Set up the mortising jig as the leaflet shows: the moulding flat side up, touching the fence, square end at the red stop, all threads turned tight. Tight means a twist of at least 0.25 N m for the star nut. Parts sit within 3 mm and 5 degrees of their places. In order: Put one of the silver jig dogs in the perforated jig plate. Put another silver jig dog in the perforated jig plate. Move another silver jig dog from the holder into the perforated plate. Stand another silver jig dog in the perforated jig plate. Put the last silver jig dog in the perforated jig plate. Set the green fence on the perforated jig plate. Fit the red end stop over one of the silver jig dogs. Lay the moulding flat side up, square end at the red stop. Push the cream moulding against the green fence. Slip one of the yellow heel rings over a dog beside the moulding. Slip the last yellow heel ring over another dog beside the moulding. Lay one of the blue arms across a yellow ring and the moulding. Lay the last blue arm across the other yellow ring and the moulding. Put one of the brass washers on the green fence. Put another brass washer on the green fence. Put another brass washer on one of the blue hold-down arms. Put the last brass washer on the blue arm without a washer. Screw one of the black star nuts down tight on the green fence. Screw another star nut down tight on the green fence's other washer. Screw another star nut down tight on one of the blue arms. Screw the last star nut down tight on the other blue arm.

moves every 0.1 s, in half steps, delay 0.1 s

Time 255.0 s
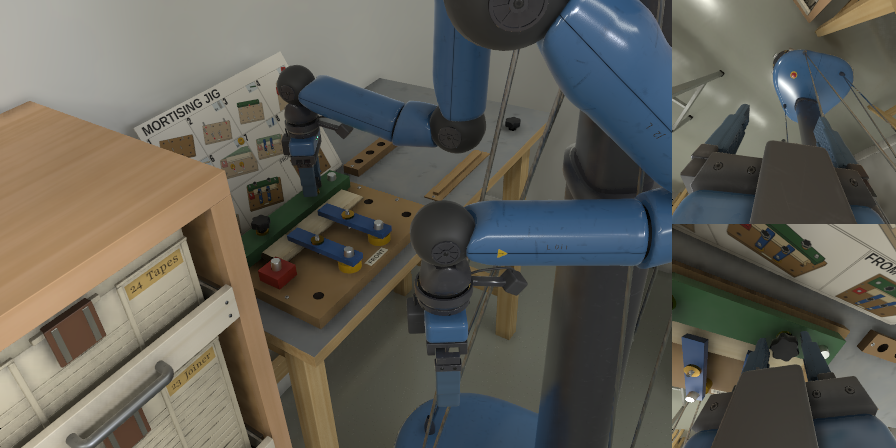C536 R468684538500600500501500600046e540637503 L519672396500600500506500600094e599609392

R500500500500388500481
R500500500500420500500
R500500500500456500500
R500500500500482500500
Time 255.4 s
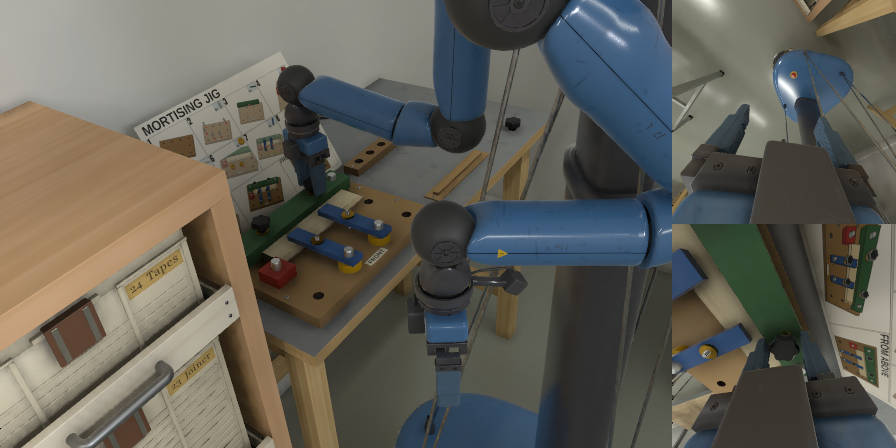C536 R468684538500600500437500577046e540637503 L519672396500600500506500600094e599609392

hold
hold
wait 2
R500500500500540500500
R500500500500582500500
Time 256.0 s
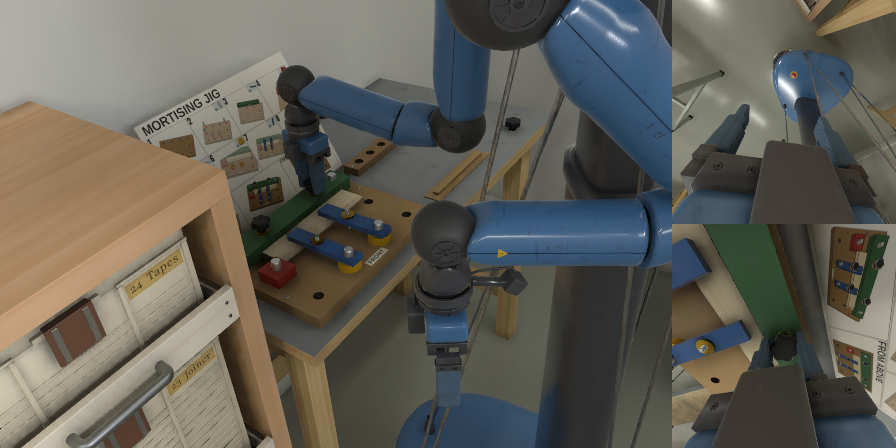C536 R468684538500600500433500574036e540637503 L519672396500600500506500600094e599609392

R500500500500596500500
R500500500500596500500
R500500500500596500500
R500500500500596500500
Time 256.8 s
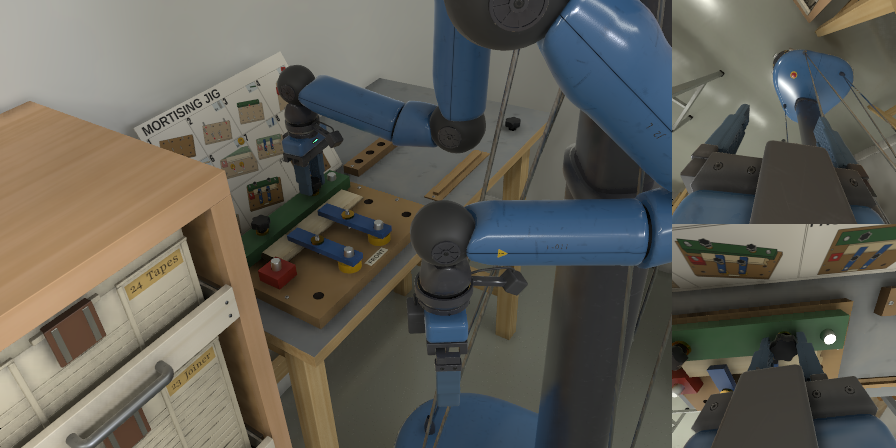C536 R468684538500600500561500579036e540637503 L519672396500600500506500600094e599609392

R499500498500596500500
R499500498500596500500
R499500498500596500500
R499500498500596500500
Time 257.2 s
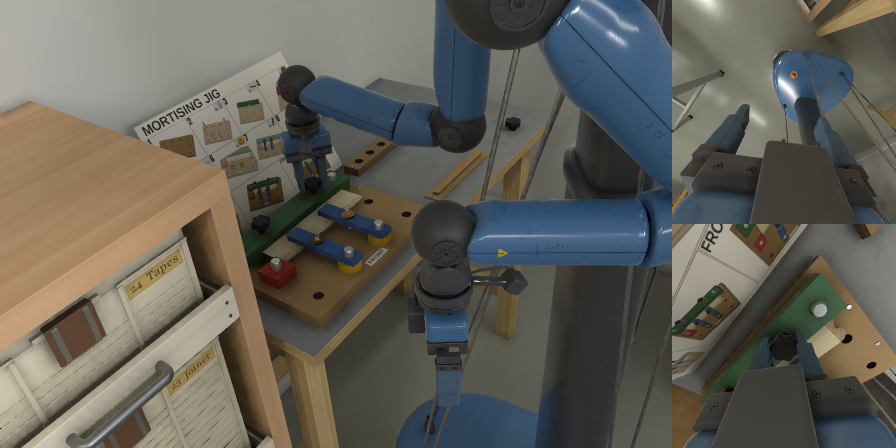C536 R468684538500600500598500517036e540637503 L519672396500600500506500600094e599609392

R499500498500598500500
R499500498500600500500
R500500500500600500500
R500500500500462500500
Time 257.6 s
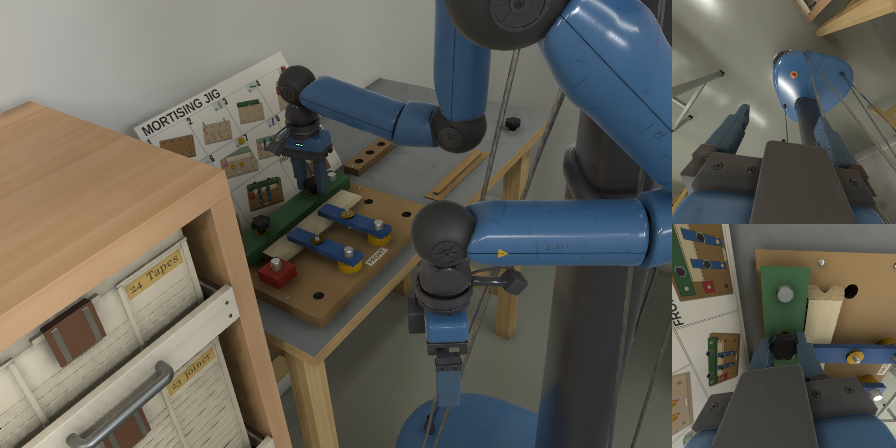C536 R468684538500600500586500448037e540637503 L519672396500600500506500600094e599609392

hold
R500500500500448500500
hold
hold
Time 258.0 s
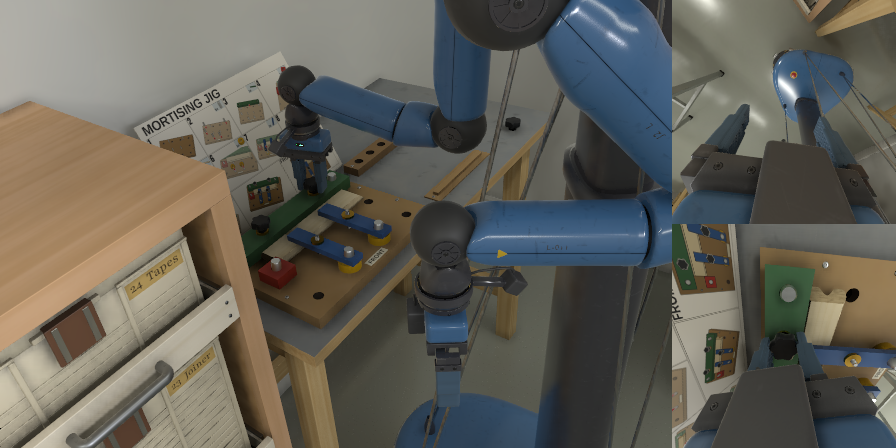C536 R468684538500600500592500462036e540637503 L519672396500600500506500600094e599609392

R500500500500514500500
R500500500500530500500
R501500502500536500500
R501500502499534498500
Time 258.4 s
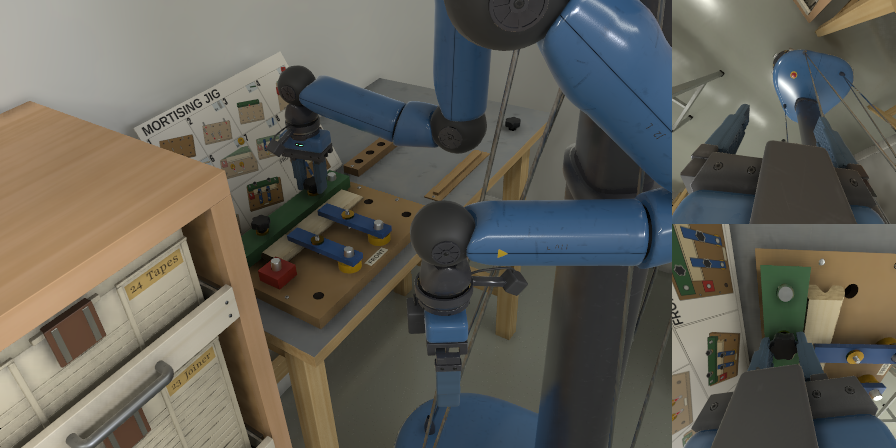C536 R468684537500600500589500454036e540637503 L519672396500600500506500600094e599609392

R500500500500530500500
R500500500500524500500
R500500500500518500500
R500500500500514500500
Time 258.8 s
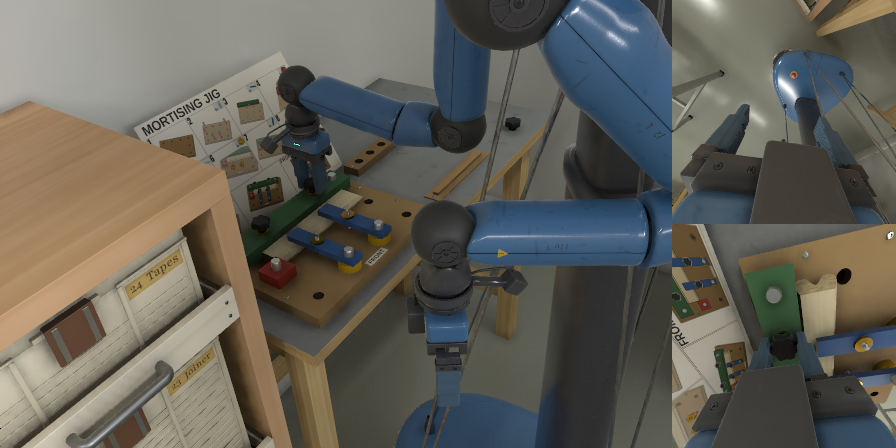C536 R468684538500600500578500437037e540637503 L519672396500600500506500600094e599609392

hold
hold
R500498500500518500500
R500498500500534500500
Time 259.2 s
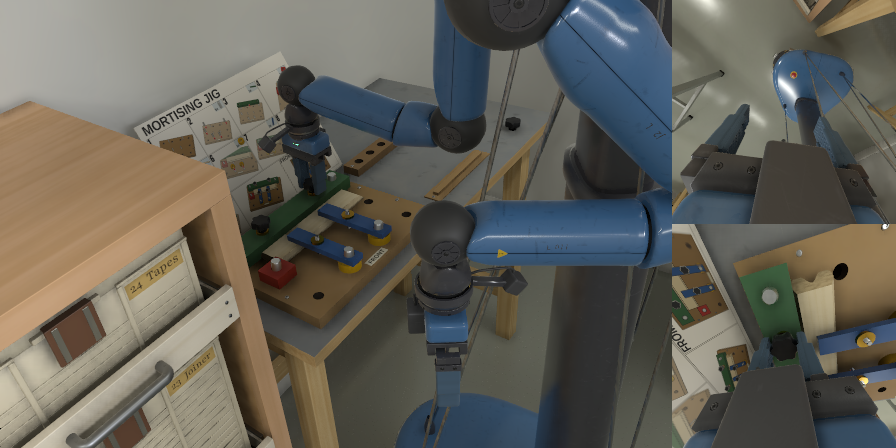C536 R468684538500600500574500433036e540637503 L519672396500600500506500600094e599609392

R500500500500536500500
R500500500500532500500
R500500500500526500500
R502500499500522500500
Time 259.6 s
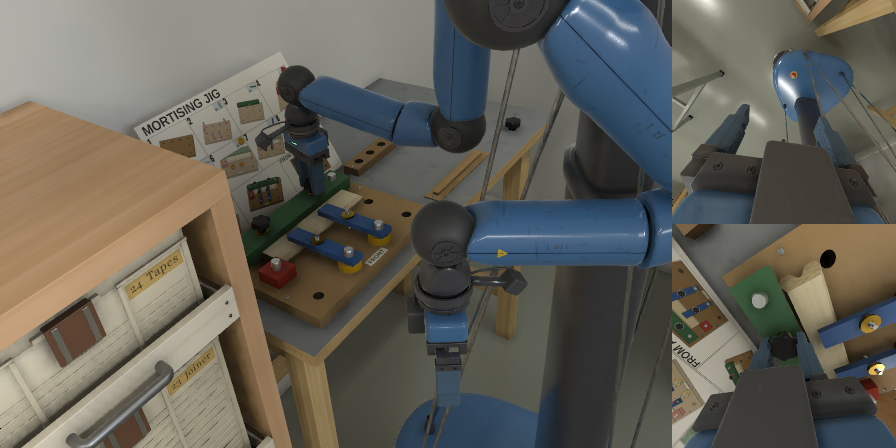C536 R468684538500600500556500417036e540637503 L519672396500600500506500600094e599609392

R503500501500518500500
R502500499500516500500
hold
hold
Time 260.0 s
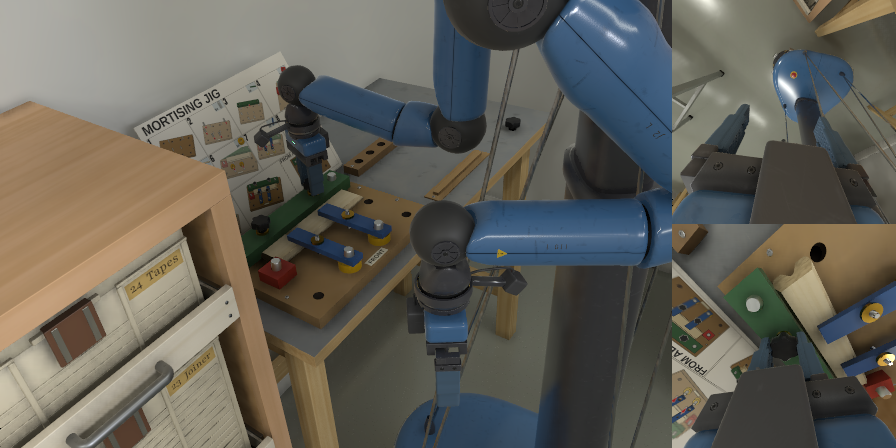C536 R468684538500600500546500411036e540637503 L519672396500600500506500600094e599609392

R502500499499502498512
hold
hold
R502500499500502500500
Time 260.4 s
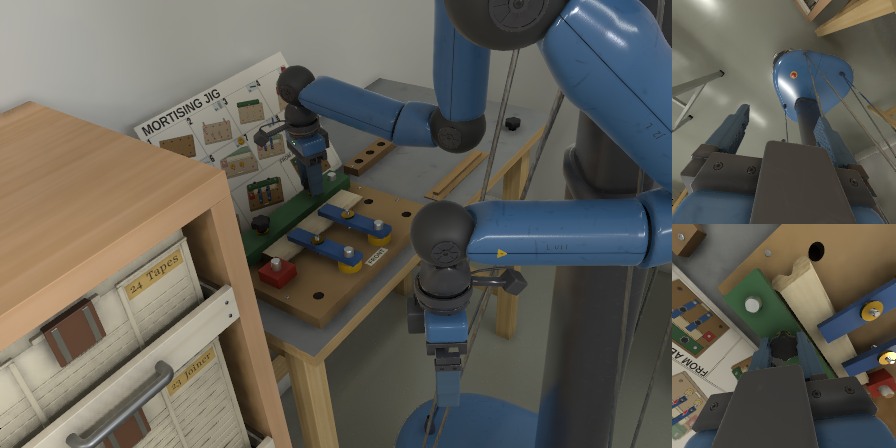C536 R468684538500600500545500411036e540637503 L519672396500600500506500600094e599609392

R500498500
hold
R498496501
R500478500
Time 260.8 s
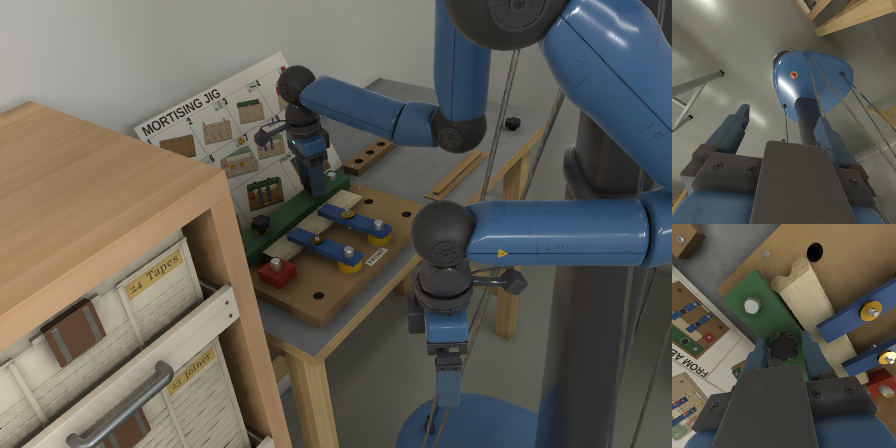C536 R469684538500600500544500410048e540637503 L519672396500600500506500600094e599609392

R501460502500500500504
R504454505500498500500
R510458513500492500500
R528468533500482500500
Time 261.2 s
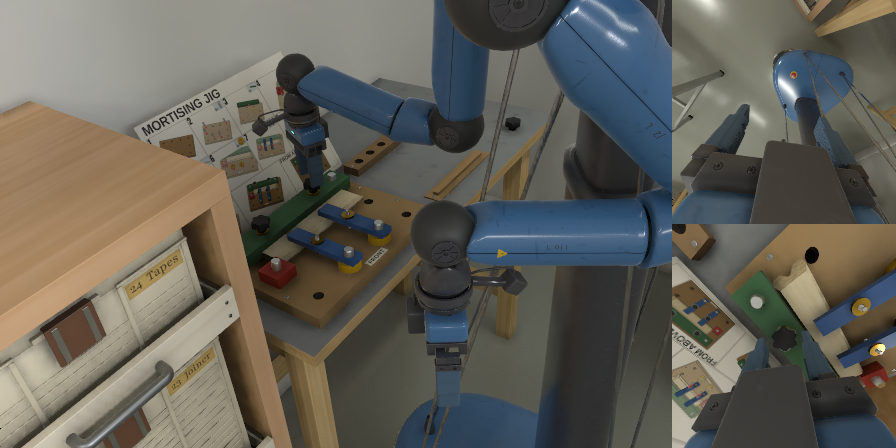C536 R469677538500600500545500411048e539637504 L519672396500600500506500600094e599609392

R546480554499472498500
R564492574499466498500
R576500589500462500500
R581504595500460500500
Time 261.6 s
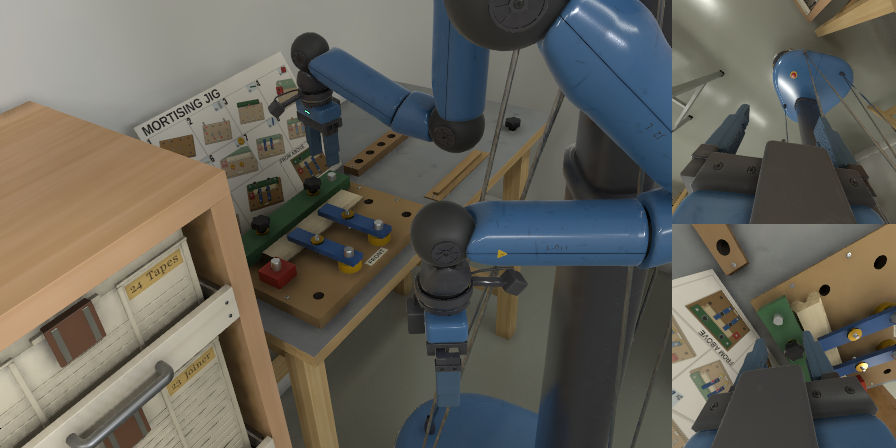C536 R478672549500600499561500421052e539637504 L519672396500600500506500600094e599609392

R581510597502460499500
R581514597502460499500
R583516596502460499500
R583520596502462499500
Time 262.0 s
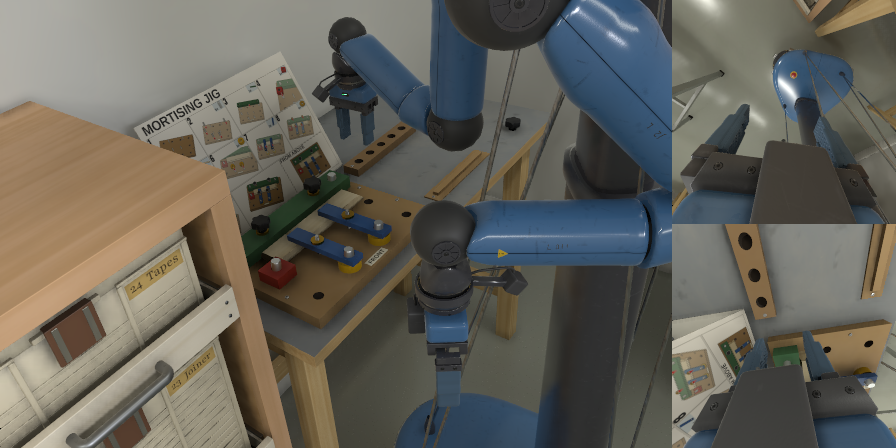C536 R496674570499600499582500443052e538637506 L519672396500600500506500600094e599609392

R582522599502462499500
R582522599501460497500
R581522597501460497500
R581524597502460499500
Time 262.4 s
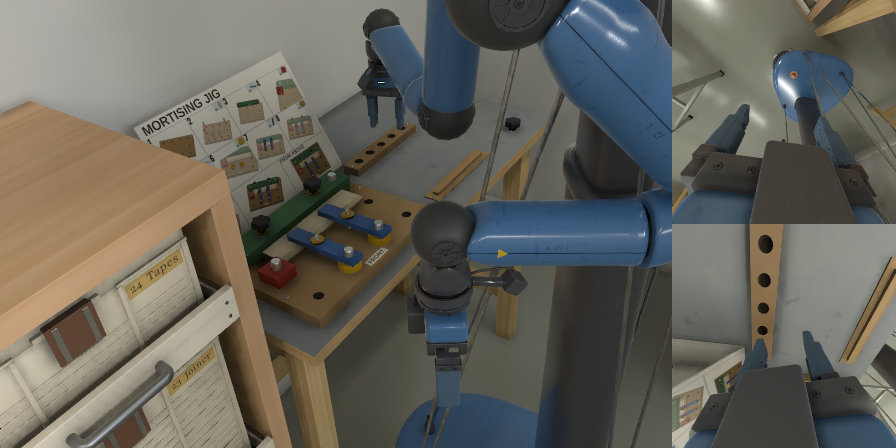C536 R514679591499600499595500469052e536636516 L519672396500600500506500600094e599609393

R581524597502460499500
R581522597502460499500
R582522599502460499500
R582522599502460499500
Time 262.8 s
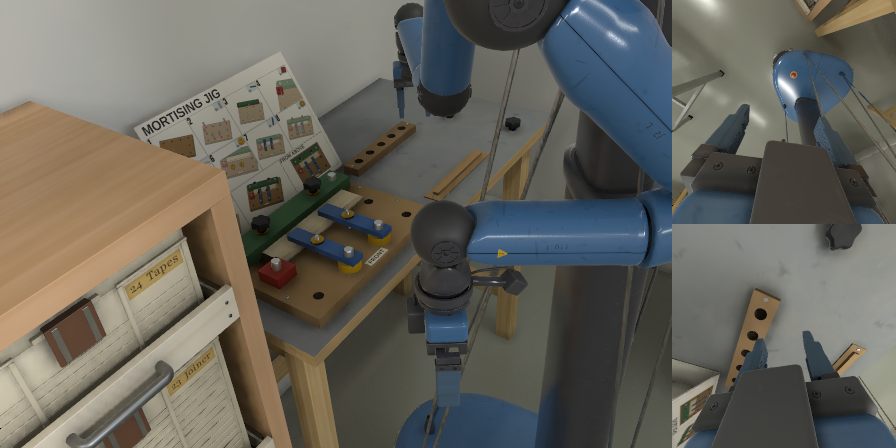C536 R532684612500600499600500499052e538632533 L519672396500600500506500600094e599609393

R580520593502462499500
R569518583502464499500
R555516567502468499500
R532512542502478499500
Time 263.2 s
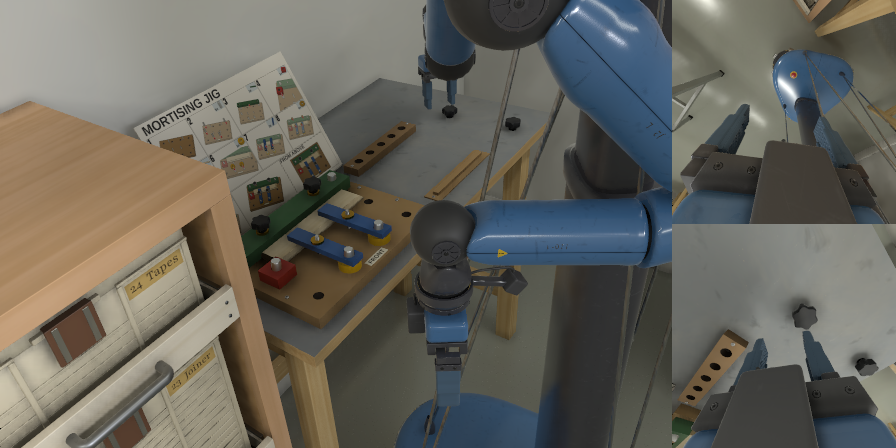C536 R549689632499600499596501528052e544622553 L519672396500600500506500600094e599609393

R515508519502488499500
R505504506
R501502502
hold
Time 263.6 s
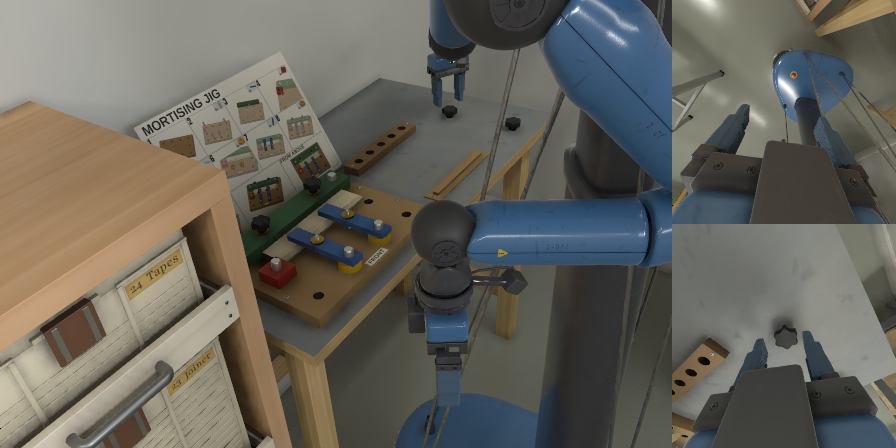C536 R554691638500600500592500538052e546617560 L519672396500600500506500600094e599609392

hold
R503510497
R506520493
R505526496
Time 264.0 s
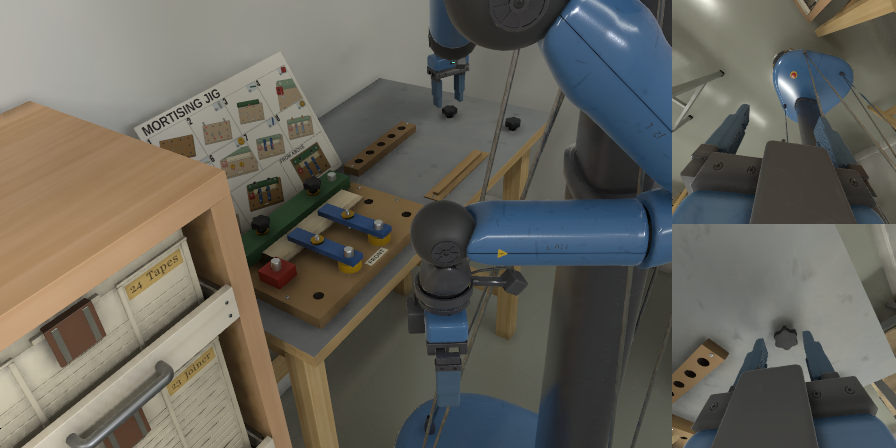C536 R554692637500600500592500538052e546617559 L519672396500600500506500600094e599609392

R502526499
R500522500
R500516500
hold
